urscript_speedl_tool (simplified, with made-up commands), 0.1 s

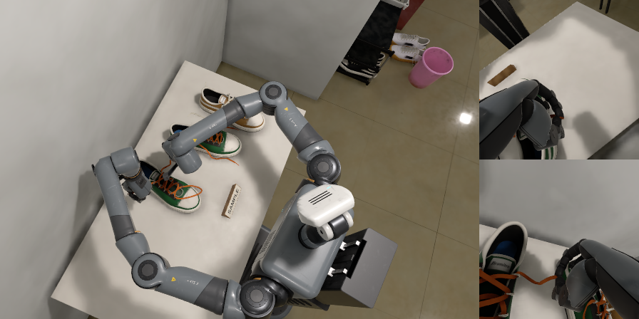R -107 1340 492, 3 100 4, -56 -2 83, 0, tips 18 38 108, 24 51 109, 6 45 63, -14 43 56. L -243 1306 332, -47 88 6, -78 -45 44, 0, tips 16 -41 107, 24 -49 109, 6 -45 63, -14 -43 56. Base. Camera 1452, 10 93 34, 99 -11 0

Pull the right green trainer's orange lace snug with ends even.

right: speedl(in_tool([-0.114, 0.054, -0.031, 0.02, -0.08, 0.18]), a=5)
right: rq_move(255)
right: set_thumb([0.000, 0.000, 0.000])
right: set_index([0.000, 0.000, 0.000])
right: set_middle([0.000, 0.000, 0.000])
right: set_ring([0.000, 0.000, 0.000])
left: speedl(in_tool([0.117, -0.013, 0.008, 0.13, 0.00, -0.34]), a=5)
left: rq_move(255)
left: set_thumb([0.000, 0.000, 0.000])
left: set_index([0.000, 0.000, 0.000])
left: set_middle([0.000, 0.000, 0.000])
left: set_ring([0.000, 0.000, 0.000])
set_base([0.000, 0.000, 0.00])
